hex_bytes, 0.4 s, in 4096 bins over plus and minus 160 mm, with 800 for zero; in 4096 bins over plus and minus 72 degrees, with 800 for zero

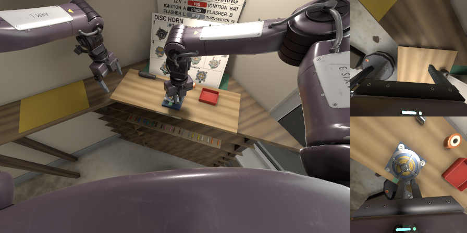R 14 512 387, 0 100 0, 92 0 38, 15. L -297 477 476, 0 100 0, 31 0 95, 110. Base. Camera 590, 0 86 50, 100 0 0

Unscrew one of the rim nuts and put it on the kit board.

8017F97F98007FED28DCE800800800800800800000800800800
